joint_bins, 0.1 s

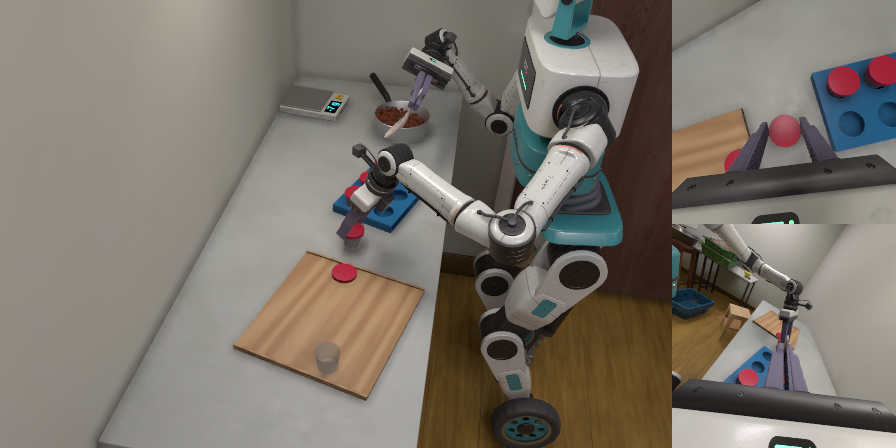R joints 11 10 13 127 -94 95 116, 395 -82 224, 23 94 -24, 91 -12 40, 3. L joints 55 55 -59 106 -114 72 14, 531 231 57, 36 -22 -90, -52 -85 0, 58. Torso joints 361. Base. Camera 453 1499 1091, 7 -77 -63, -100 -10 1

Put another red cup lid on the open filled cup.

128 128 128 128 128 128 128 0 128 128 128 128 128 128 128 131 128 128 128 128
